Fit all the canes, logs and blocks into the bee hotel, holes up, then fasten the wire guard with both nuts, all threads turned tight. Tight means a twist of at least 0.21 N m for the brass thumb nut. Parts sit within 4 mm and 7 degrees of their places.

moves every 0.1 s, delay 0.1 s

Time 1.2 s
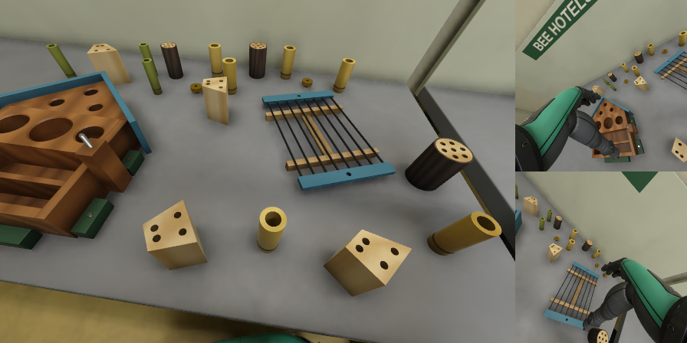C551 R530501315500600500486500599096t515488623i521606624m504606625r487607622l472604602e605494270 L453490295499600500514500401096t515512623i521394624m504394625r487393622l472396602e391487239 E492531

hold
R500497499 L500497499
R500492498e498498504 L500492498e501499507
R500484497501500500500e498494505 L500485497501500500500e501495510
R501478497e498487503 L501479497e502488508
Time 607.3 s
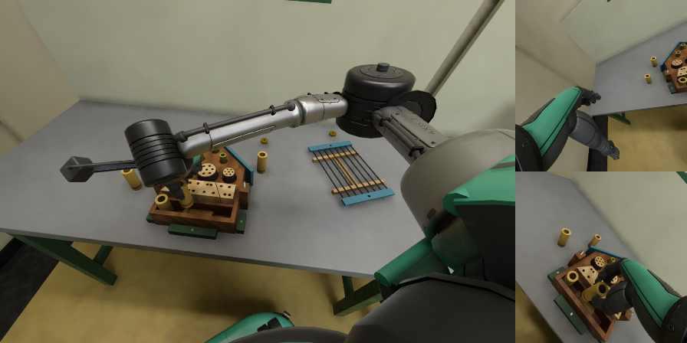C548 R461590321500600500475500597024t515528625i524566626m506566625r490543558l478541552e547538330 L384525275500600500531500405096t515512623i521394624m504394625r487393622l472396602e381525182 E472543

R487470501r500499503
R472464502l501499502
R453472503500500501500t501505499e456485495
R439486504t500506498e446490490
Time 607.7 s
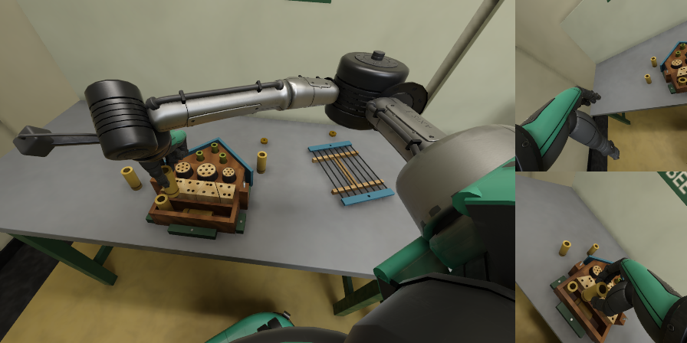C548 R453578322500600500476500597024t515527625i524566625m506566625r490541561l479540555e541535330 L384525275500600500531500405096t515512623i521394624m504394625r487393622l472396602e381525182 E472543

R432496504i500496499m500498499r500500499l500501500e440495484
R431501504501500501500t500506499l500501499e441499479
R433510504501500502500t501509499i499495499m500497499r500501498e445503475
R440521504t501512498i499493499m500495499r500501498l500501498e451508472
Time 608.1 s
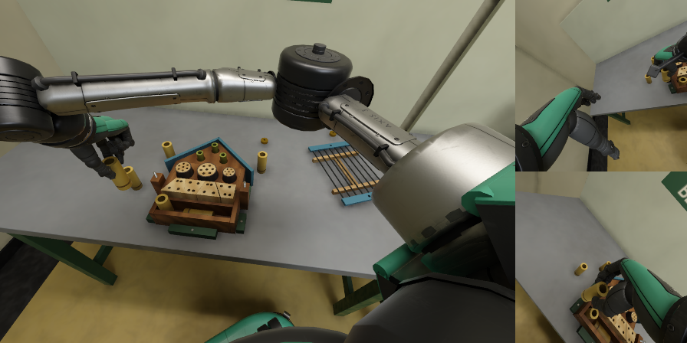C548 R427576323499600500476500597024t515527624i524566625m506566625r490541560l478540554e519532324 L384525275500600500531500405096t515512623i521394624m504394625r487393622l472396602e381525182 E472543

R462541503t501511497r500501497l500501498e469518479
R484555502501500502500t501508498i499495499m500496499l500501498e487526489
R498557502t501506499i499496499m500498499e499530496
R501547502t501504499i499497499r500500501l501500500e501531496
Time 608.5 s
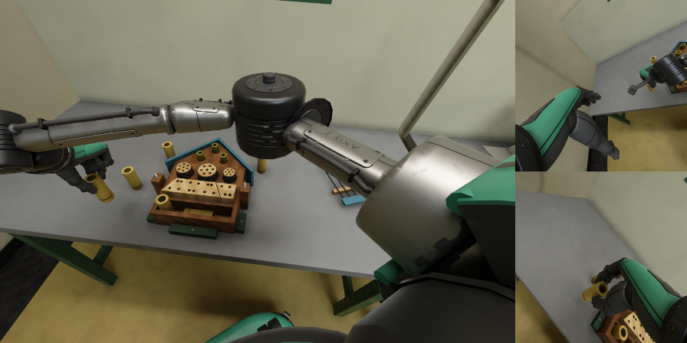C547 R413593324498600500476499597023t515528624i524566626m506566626r490542557l478542552e505538315 L384525275500600500531500405096t515512623i521394624m504394625r487393622l472396602e381525182 E472543

R501531500t501504499m500499499r500499502l501499502e501524496
R501518499t501503499i500498499r500499503l501499503
R500508499m500500499r500499503l500499503
R501505500m500499500r500499503
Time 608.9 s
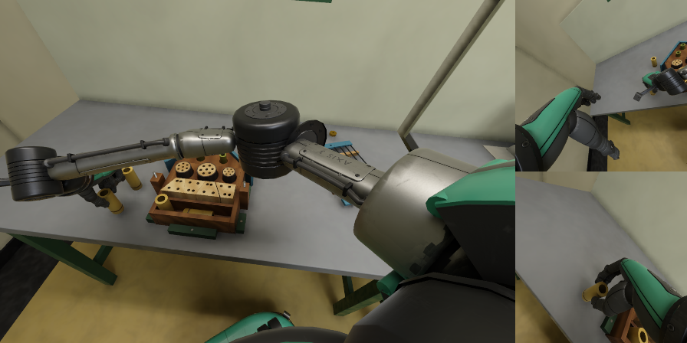C548 R413605324497600501476499597024t515527624i524566625m506566625r490541560l479541554e505547314 L384525275500600500531500405096t515512623i521394624m504394625r487393622l472396602e381525182 E472543

Rt500507498i499496499m500498499r500500501
Rt501511498i499494499m500496499r499501498l500500499
Rr499500497l500501498
Rt501511498i499493499m500495499r500500497
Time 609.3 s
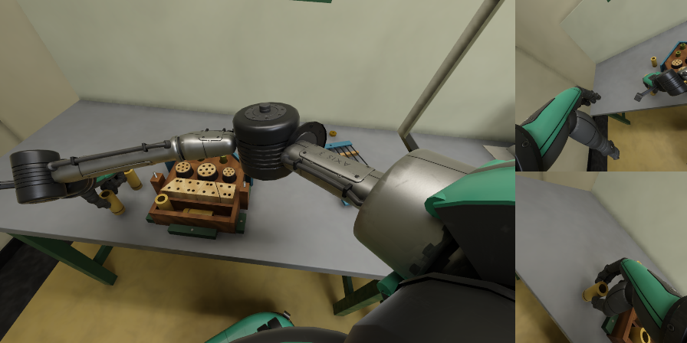C548 R413606324497600501476499597023t515528624i524566626m506566625r490542560l478540555e505548314 L384525275500600500531500405096t515512623i521394624m504394625r487393622l472396602e381525182 E472543

Rt501510498m500496499r500501497l501501498
R500500500t501507498i499495498m500497499r500501498l500501498
Rt501505499i499496499m500498500l500500499
R500503500t501504499i499497499m500499500r500500501l500499501
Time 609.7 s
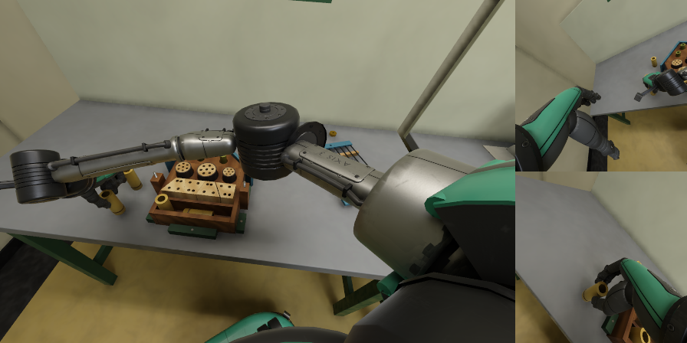C548 R413606324497600501476499597023t515528625i524566626m506566625r490542557l478542552e505548314 L384525275500600500531500405096t515512623i521394624m504394625r487393622l472396602e381525182 E472543

R500505500499501501500t501503499r500499503l501499502
R500506500t500503499i500497499m500499499r500499503l501499503
R500504500t500503499i500498499m500500499r500499503
R500503500t500505499i500497499m500499499r500500502l500499502
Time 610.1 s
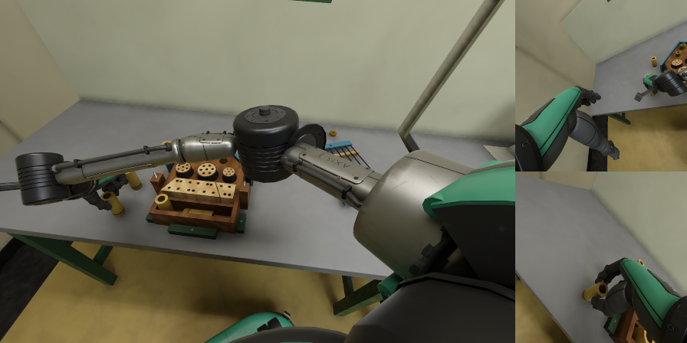C548 R413608325496600500477499597024t515527624i524566625m506566625r490541560l479540555e505549313 L384525275500600500531500405096t515512623i521394624m504394625r487393622l472396602e381525182 E472543

Rt501508498i499496499m500497499l501500500
R500501500t501512498i499493499m500495499r500501498l500501498
Rt501513497i499493498
Rr500501497l500500498
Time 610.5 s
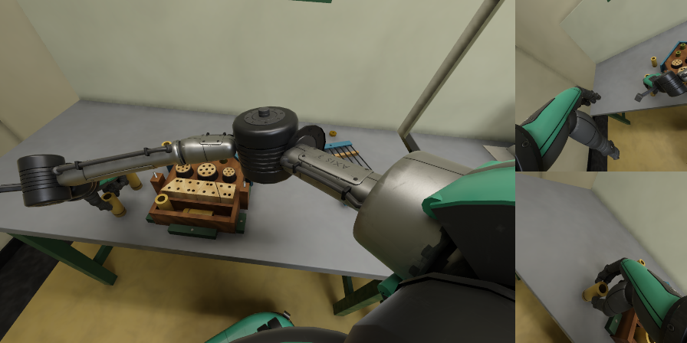C548 R413608325496600500476499597023t515528624i524566626m506566625r490542560l479541554e505549313 L384525275500600500531500405096t515512623i521394624m504394625r487393622l472396602e381525182 E472543

Rt501510498i499494499r500501497l500501498
Rt501506498i499496499m500497499r500500498
Rt500502500i500499500m500499500r500500501l500500501
Rt500499500i500501500m500501500
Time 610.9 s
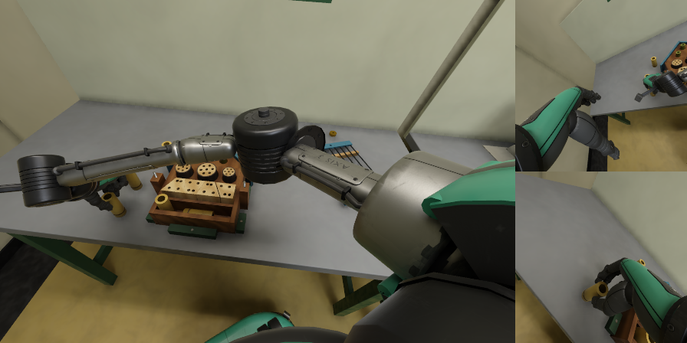C548 R413608325496600500476499597023t515528624i524566626m506566625r490542557l478542552e505549313 L384525275500600500531500405096t515512623i521394624m504394625r487393622l472396602e381525182 E472543

Rt500499500
Rt500499500i500502500m500502500
Rt500498500i500503500m500503500
Rt500495500i500506500m500506500r500499501l500500501
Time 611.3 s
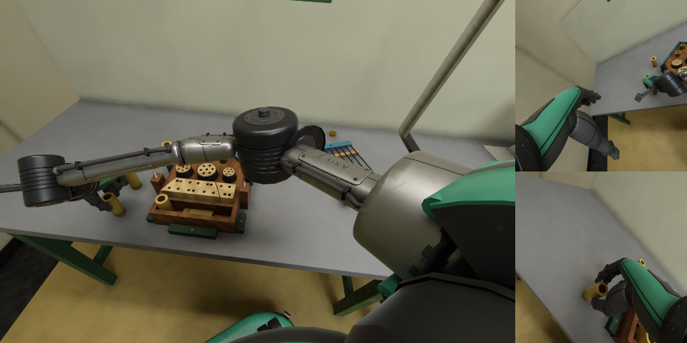C548 R413608324496600500476499597027t515526625i524568626m506568625r490542559l478541554e505549313 L384525275500600500531500405096t515512623i521394624m504394625r487393622l472396602e381525182 E472543

Rt500489500i500510500m500510500r500500502l501499503
Rt500489500i500510500m500510500r500500503l501499504
Rr500501503l501498503
Rr500500502l500499503
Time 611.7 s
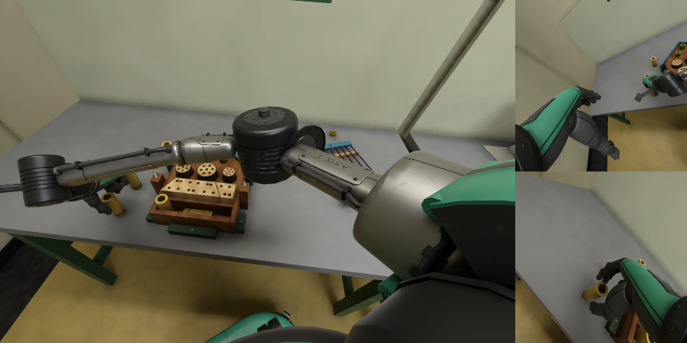C548 R413608325496600500476499597048t515515625i524579626m506579625r490542562l479540557e505549313 L384525275500600500531500405096t515512623i521394624m504394625r487393622l472396602e381525182 E472543

Rr500500502
hold
Rr500499501
Rr500499501
hold
Rr500499501
R500498499
R500492499r500499501
R501484500500499500500
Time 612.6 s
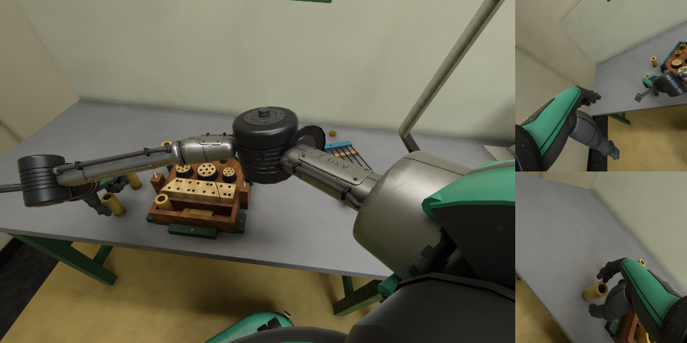C548 R413608324497600500476499597052t515513625i524580626m506580625r490540565l478539559e505549313 L384525275500600500531500405096t515512623i521394624m504394625r487393622l472396602e381525182 E472543

R501470500
R501458500500500499500e500479505
R501455500500500498500e497477503
R500461500500500497500e495480500
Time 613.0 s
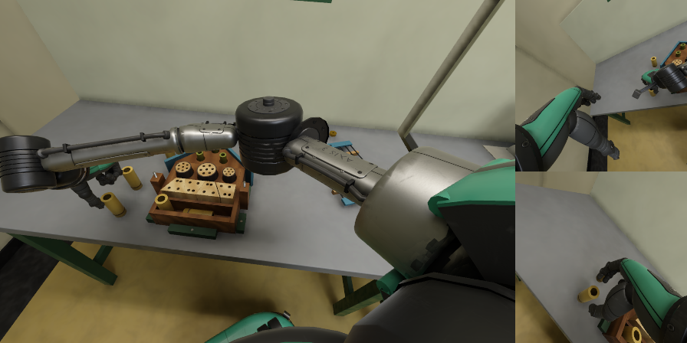C548 R413597324497600500476499597052t515513625i524580626m506580625r490540566l478539559e505544315 L384525275500600500531500405096t515512623i521394624m504394625r487393622l472396602e381525182 E472543

R500473500e495488499
R500483500e498491500
R500492500500500499500
R500497500
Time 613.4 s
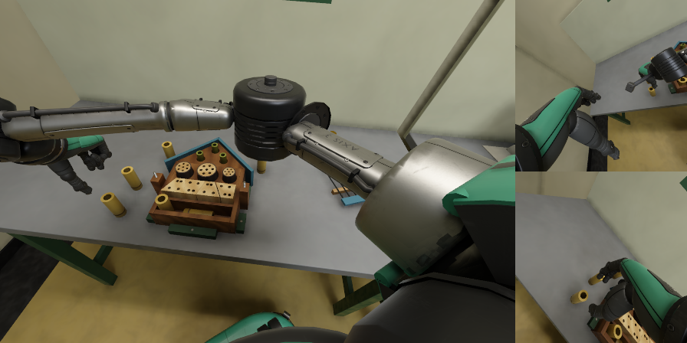C548 R413585324500600500476500597052t515513625i524580626m506580625r490540566l478539559e504538315 L384525275500600500531500405096t515512623i521394624m504394625r487393622l472396602e381525182 E472543

hold
hold
R500506500t500503500i499497500m500497500
R499514500i499498500m500498500
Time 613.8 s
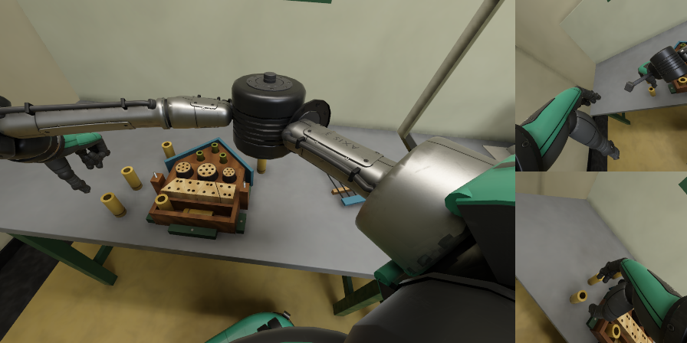C548 R413585324500600500476500597052t515513625i524580626m506580625r490540566l478539559e504538315 L384525275500600500531500405096t515512623i521394624m504394625r487393622l472396602e381525182 E472543

R499523500t501508499i499496499m500496499r500501498l500500499
R499527500t500501500i500499500m500499500r499500500l501500500
R500523500t500504500i500497500m500497500
R500514500t500499500i500499500m500499500r500500501l500500501
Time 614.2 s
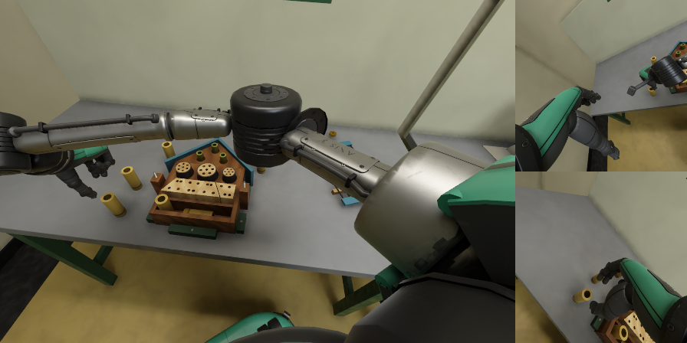C548 R413593324500600500476500597043t515519624i523577625m506577625r490540565l479539559e504542314 L384525275500600500531500405096t515512623i521394624m504394625r487393622l472396602e381525182 E472543

R500506500
R500503500
hold
hold
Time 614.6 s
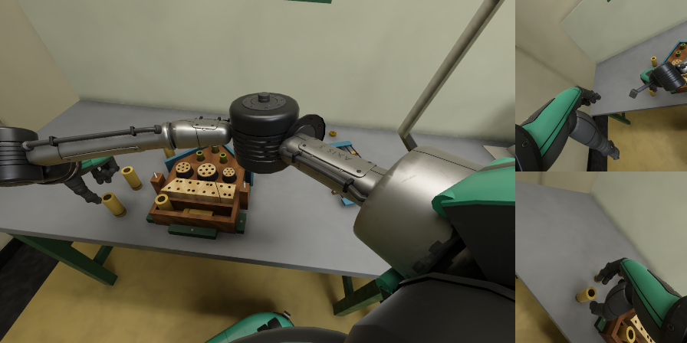C548 R413597324500600500476500597043t515518624i523576625m506576625r490540566l478539560e503544314 L384525275500600500531500405096t515512623i521394624m504394625r487393622l472396602e381525182 E472543

hold
R500506500t500502500i500499500m500499500
R499512500500500501500t500507500i500497500m500497500r500500498l501500498
R499517500t500503500r500500501l501500500
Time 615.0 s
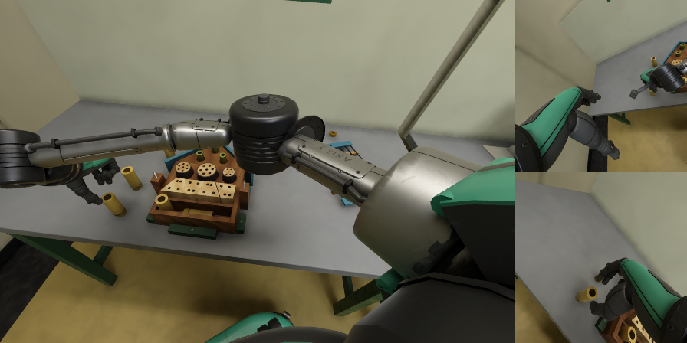C548 R412599324500600500476500597042t515519624i523575625m506575625r490540566l478539560e503544313 L384525275500600500531500405096t515512623i521394624m504394625r487393622l472396602e381525182 E472543

R500517500t500504500r499500500
R501514500t500501500m500499500r500500501l500500501
R500510499t500502500
R500504500t500507499i500496500m500496500r500500498l500500498
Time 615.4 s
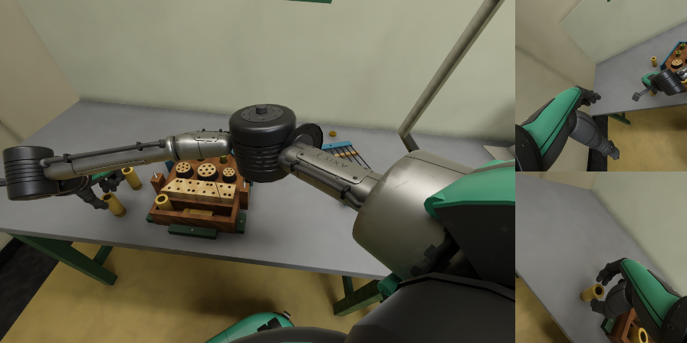C548 R412605324499600500476500597035t515523624i523573625m506573625r490540566l479539560e504548313 L384525275500600500531500405096t515512623i521394624m504394625r487393622l472396602e381525182 E472543

Rt499500500i501500500m500500501r500500501l501500500
Rt500505499i500498499m500497499r500500499l500500499
Rt500499500i500499500m500498500r500500501l500500501
Rt500502500i500496500m500495500
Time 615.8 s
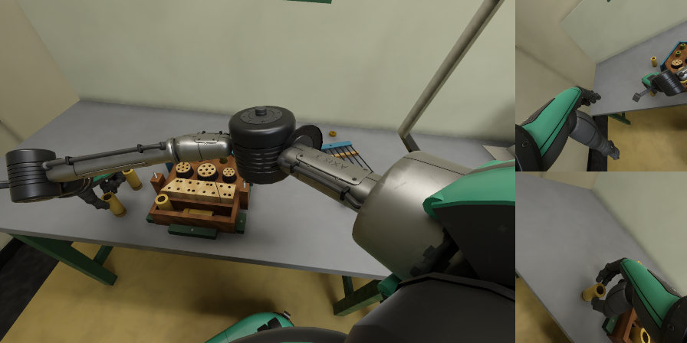C548 R412606324499600500476500597029t515527624i524571625m506570625r490540565l479539559e503548312 L384525275500600500531500405096t515512623i521394624m504394625r487393622l472396602e381525182 E472543

R500500500t500501501i500497501
Ri500496500m500497500
Rt500501500i500501500m500499500
Rt501506498i500499499m500498499r500500498l500500498
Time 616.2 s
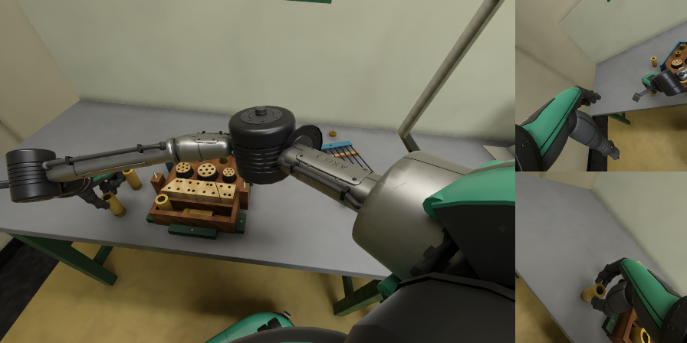C548 R412606324499600500476500597026t515526625i524567625m506567625r490540566l479539560e503548312 L384525275500600500531500405096t515512623i521394624m504394625r487393622l472396602e381525182 E472543

Rt501508498m500497499r500500497l501500497
Rt501509498i499496499m500495498
Ri499495499m500494498r500500497l501501497
Rt500508498r500500497
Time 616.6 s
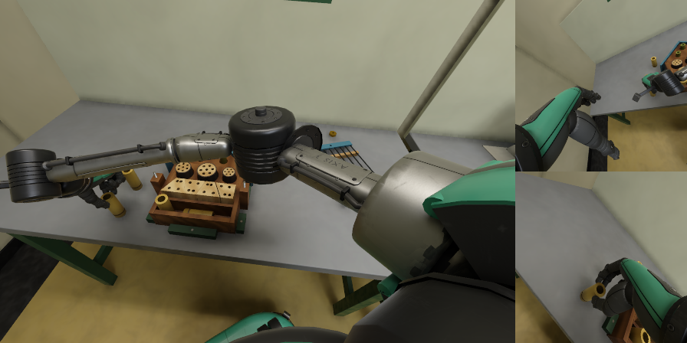C548 R412606324499600500476500597024t515529624i523568625m506567625r490540563l479539557e503548312 L384525275500600500531500405096t515512623i521394624m504394625r487393622l472396602e381525182 E472543

Rt500509498l500500498
Rr500500497l500500498
Rt500510497l500500498
Rm500494498r500501497l500501498
Rl500501498
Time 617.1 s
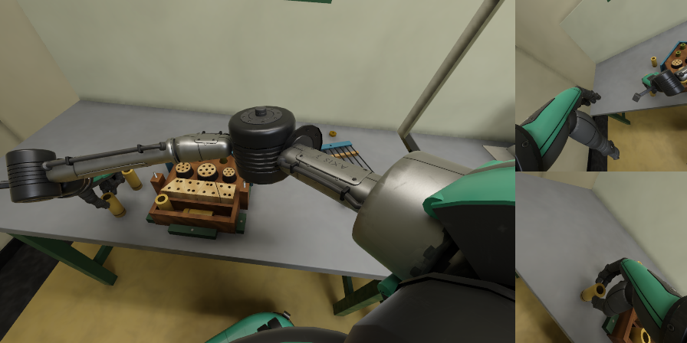C548 R412606324499600500476500597023t515528624i523567625m506567625r490540559l479540554e503548312 L384525275500600500531500405096t515512623i521394624m504394625r487393622l472396602e381525182 E472543

R500496500t500511497i500495499e499495501
R501489500r500501499l500501499
R500475500m499493498l500501499
R501460499r499501499
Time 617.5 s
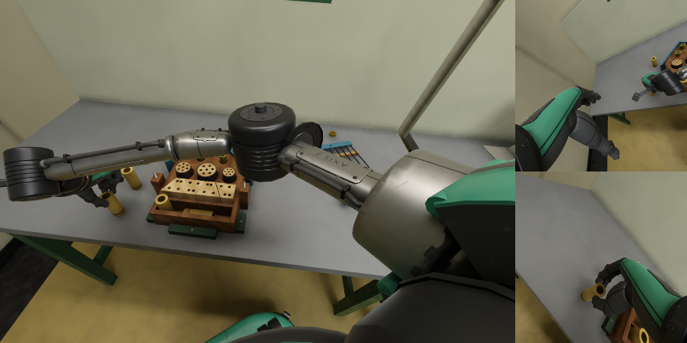C548 R412604324499600500476500597023t515529624i524567625m507567625r490541557l478541552e503547313 L384525275500600500531500405096t515512623i521394624m504394625r487393622l472396602e381525182 E472543

R503447500t501512497r499501499
R508440499i499495499e507466510
R523447498t501513497r500501499e517463516
R544464497i499494499e536475524
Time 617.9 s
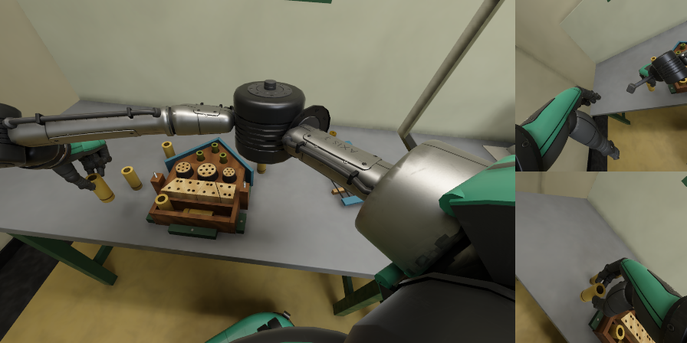C548 R414585324499600500476500597023t515529624i524567625m506566625r490542556l478542551e505538316 L384525275500600500531500405096t515512623i521394624m504394625r487393622l472396602e381525182 E472543

R560483496e549491527
R567495496t501511497e556500525
R567500496t501510498i499495499m500494498e557502520
R566503496t501509498i499496499m501495498e557503515
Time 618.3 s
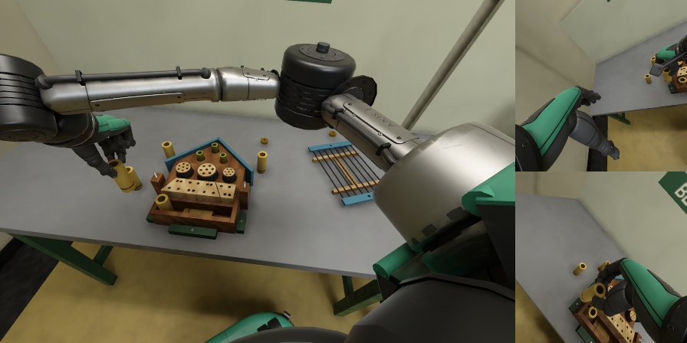C548 R435575323499600501476499597022t515529624i524567625m506566625r490543556l478542551e523532326 L384525275500600500531500405096t515512623i521394624m504394625r487393622l472396602e381525182 E472543

R558508495t501508498
R546514496t501507498i499497499
R531516497t500507498m500496499
R516514499t500507498
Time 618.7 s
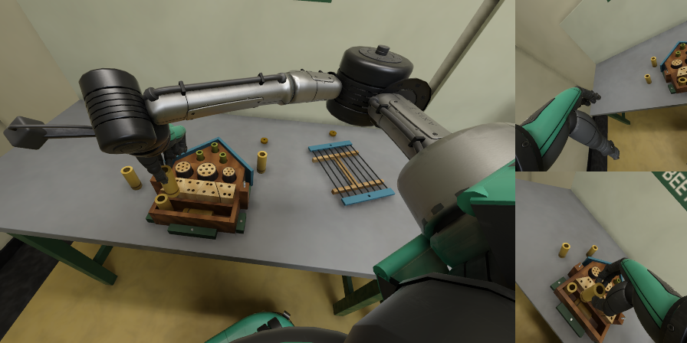C548 R458577321499600500476499597023t515528624i524567625m507566625r490543556l478542551e543533330 L384525275500600500531500405096t515512623i521394624m504394625r487393622l472396602e381525182 E472543

R505510499t500509498
R501506500t500510497i500496499m500495498
R500503500
R501501500
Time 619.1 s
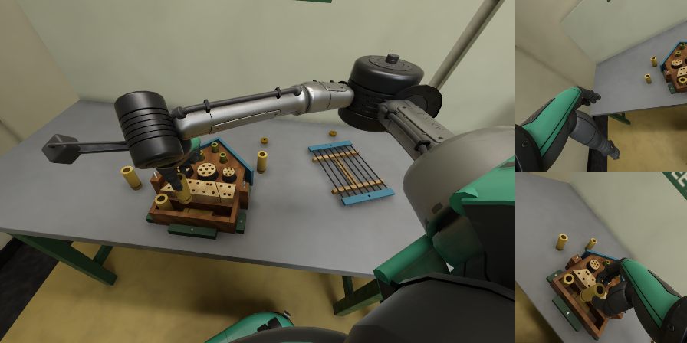C548 R462582321499600500476500597023t515528624i523567625m506566625r490543556l478542551e547536330 L384525275500600500531500405096t515512623i521394624m504394625r487393622l472396602e381525182 E472543

Rt501510498i499495499m500494498
Rt501512497m499493498
R500500500i499494499
hold
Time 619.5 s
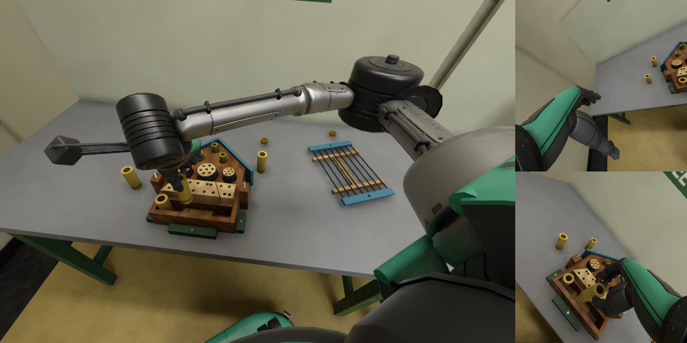C548 R462582321499600500476500597023t515529624i524567625m506566625r490543556l478542551e547536330 L384525275500600500531500405096t515512623i521394624m504394625r487393622l472396602e381525182 E472543

Rt501511497i499495499m500494498
R500501500501499500500t501510498i499496499m500495498
R501504500502499500500t501509498
R501508500502500501500t501508498m500496498
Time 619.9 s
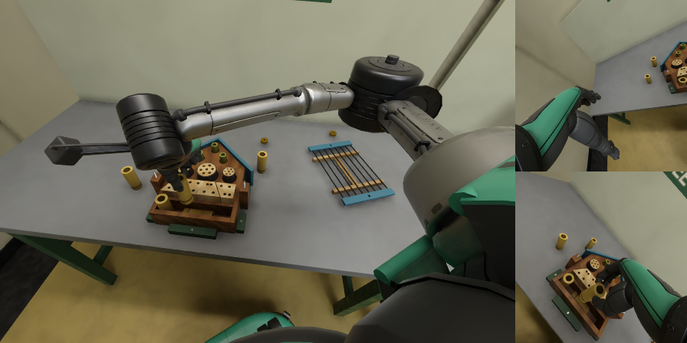C548 R462582321499600500476500597023t515529624i524567625m506566625r490543556l478542551e548536330 L384525275500600500531500405096t515512623i521394624m504394625r487393622l472396602e381525182 E472543

R501511500i500497499
R500513500t500508498
R498512500
R496509500t500509498i499496499
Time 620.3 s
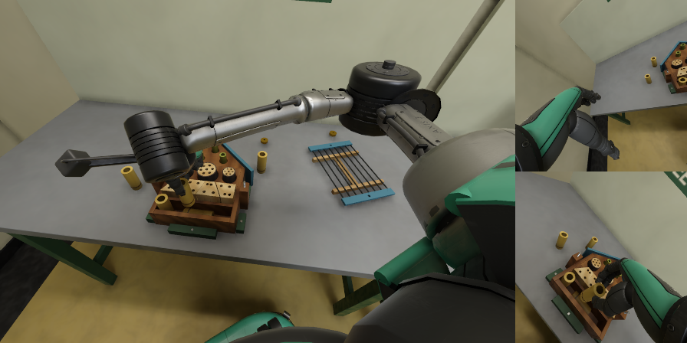C548 R462587321499600502476498597023t515528624i524567625m506566625r490543556l478542551e548538330 L384525275500600500531500405096t515512623i521394624m504394625r487393622l472396602e381525182 E472543

R497506500t501510498i499495499m500495499
R499503500t501511497m500494498
R500501500
R500500500t500510497
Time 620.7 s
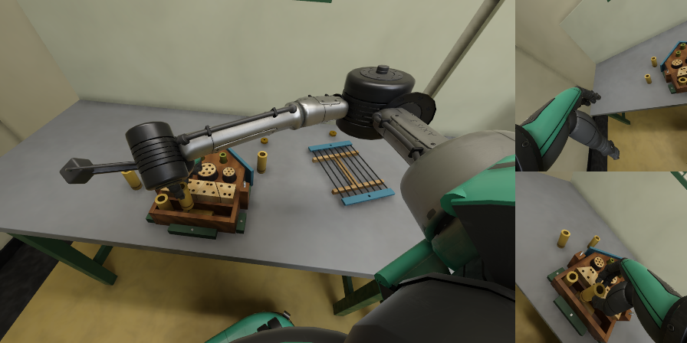C548 R461589321499600502476498597023t515529624i524567625m506566625r490543556l478542551e547539330 L384525275500600500531500405096t515512623i521394624m504394625r487393622l472396602e381525182 E472543

Rt500509498
Rm501495499
hold
hold
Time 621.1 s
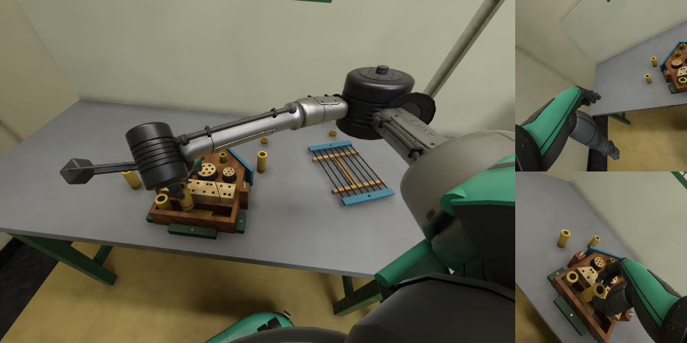C548 R461590321499600502476498597023t515528624i524567625m506566625r490543556l478542551e547539330 L384525275500600500531500405096t515512623i521394624m504394625r487393622l472396602e381525182 E472543

R501501500t501508498i499496499
R501503500500500501500i499497499m500496498e502498500
R501506500t500507498
R500507500r500500501
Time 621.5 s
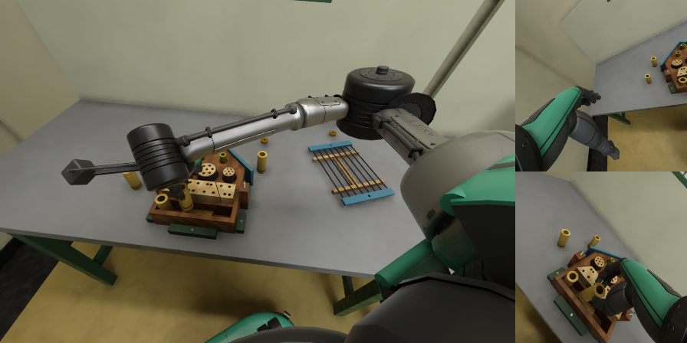C548 R461590321498600502476498597023t515528624i523567625m507566626r490543556l478542551e547539330 L384525275500600500531500405096t515512623i521394624m504394625r487393622l472396602e381525182 E472543

R500508500l500500501
R500507500t501510497i500496499m499495498
R500504500t501512497i500495499m499494498r500501500
Rt501513497i499494499l501500499
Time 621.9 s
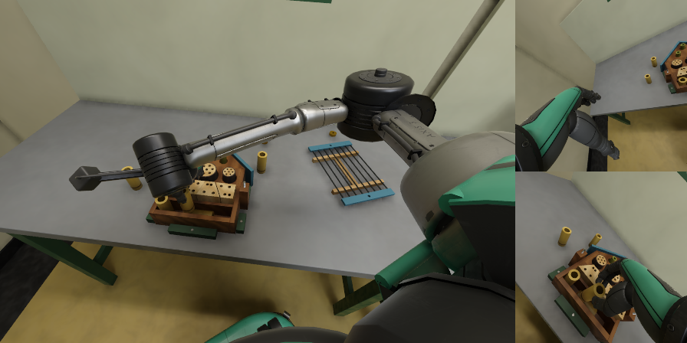C548 R461593321498600502476498597023t515528624i523567625m506566625r490543557l478542551e547540330 L384525275500600500531500405096t515512623i521394624m504394625r487393622l472396602e381525182 E472543

Rm500493498
Rr500500499
Rt501511497m500494498
Rt501510497m500495498
R500500500t501508498i500496499m500496499
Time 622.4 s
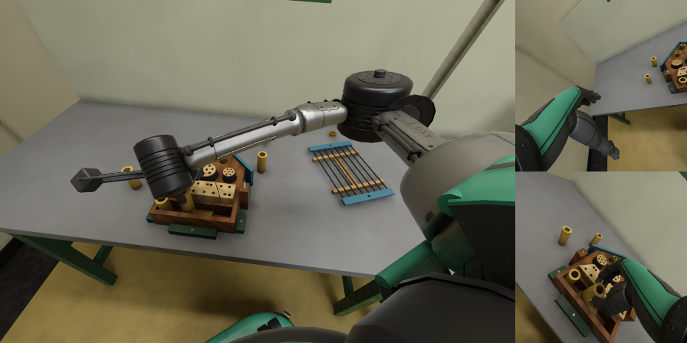C548 R461594321498600502476498597023t515529624i523567625m506566625r490543556l478542551e547541330 L384525275500600500531500405096t515512623i521394624m504394625r487393622l472396602e381525182 E472543

R500504500
R500509500499500501500t500508498
R500513500t500507498
R501515500
R501511499
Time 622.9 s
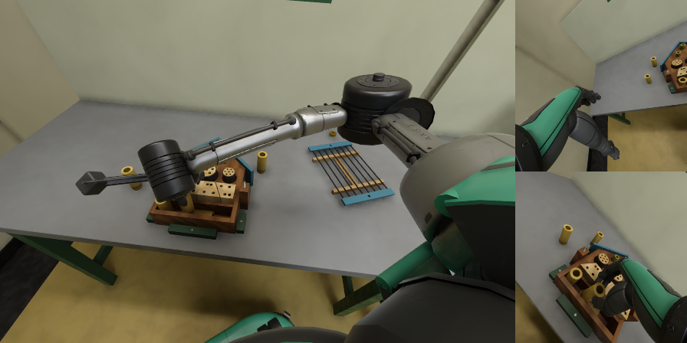C548 R461597321497600501476498597023t515528624i524567625m506566626r490543556l478542551e548542329 L384525275500600500531500405096t515512623i521394624m504394625r487393622l472396602e381525182 E472543

hold
R500501500t502509498i499495499
Rt502510498
Ri499494499
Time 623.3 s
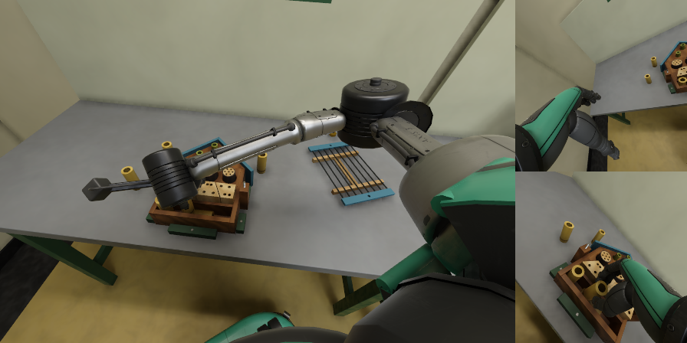C548 R461599321497600501476498597023t514528624i524567625m506565625r490543556l478542551e548544329 L384525275500600500531500405096t515512623i521394624m504394625r487393622l472396602e381525182 E472543

hold
R500500500
R500496500t502508498i499495498
R500490500t502507499i499496499m500498499
R500482500t501506499l500500501
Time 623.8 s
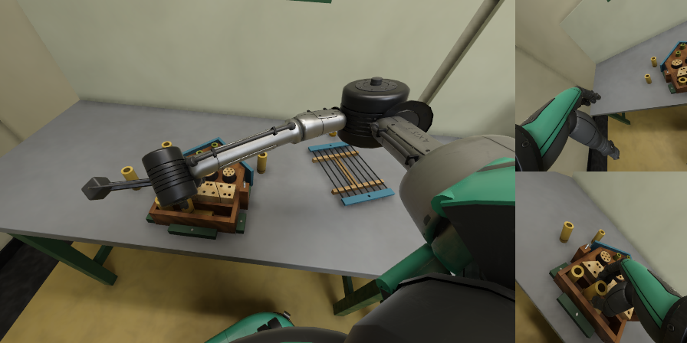C548 R461599321497600501476498597023t515529624i524568625m506565625r490543556l478542551e548543329 L384525275500600500531500405096t515512623i521394624m504394625r487393622l472396602e381525182 E472543

R500478500t501507498i499495499e500487502
R500481499
R500488500
R500494500
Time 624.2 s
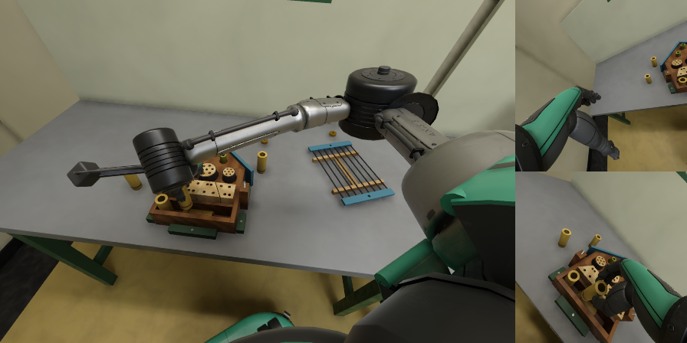C548 R461591321497600501476498597023t515529624i524568625m506565625r490543556l478542551e548540330 L384525275500600500531500405096t515512623i521394624m504394625r487393622l472396602e381525182 E472543

Rt500509498i499493498m500497499
Rt500510498m500496499
R500499500t501511498
Rt501507498i499495499m501498499
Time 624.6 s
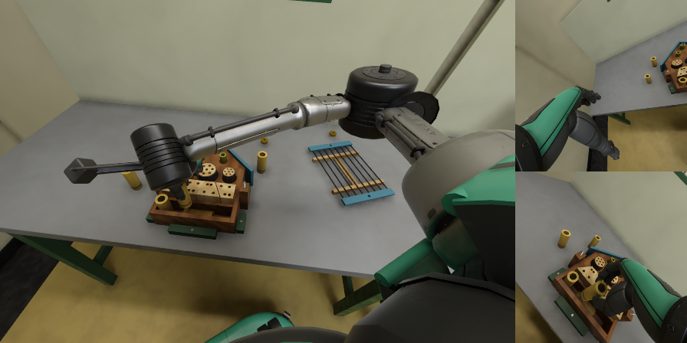C548 R461590321497600501476498597022t514529624i524567625m506565625r490543556l478542551e548539330 L384525275500600500531500405096t515512623i521394624m504394625r487393622l472396602e381525182 E472543

hold
Rt501506499i499496500m500499500r500500501
Ri499496499
R500498499t501507499i499495499
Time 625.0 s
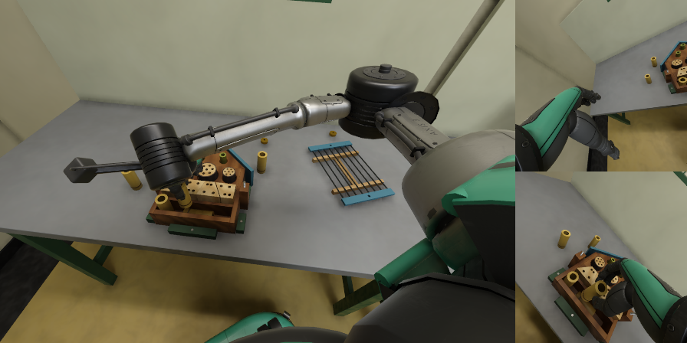C548 R461590321497600501476498597023t515528624i524568626m506565625r490543556l478542551e548539330 L384525275500600500531500405096t515512623i521394624m504394625r487393622l472396602e381525182 E472543

R501491499t501506499i499496499m500498499
R498482500t501505499r500499501l501499501
R487471501t501504499i500497499m500499499r500499502l501499502
R472464502t501503499
